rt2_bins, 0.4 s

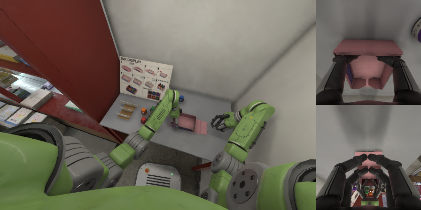R 431 -324 76, 6 39 -92, -99 15 0, 0, tips 18 -9 146, 18 7 144, -18 7 145, -18 -8 145. L 467 -81 23, -4 -25 -97, 99 -14 0, 14, tips 18 16 147, 18 -15 147, -18 -64 147, -18 63 147. Base. Camera 103 8 720, 56 8 -82, 13 -99 0

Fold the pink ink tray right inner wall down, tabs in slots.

0 128 129 99 133 128 128 240 128 128 128 128 128 128 128 128 128 128 128 128 129 133 145 115 130 128 229 128 127 127 128 130 126 128 133 128 128 123 128 128 128 128
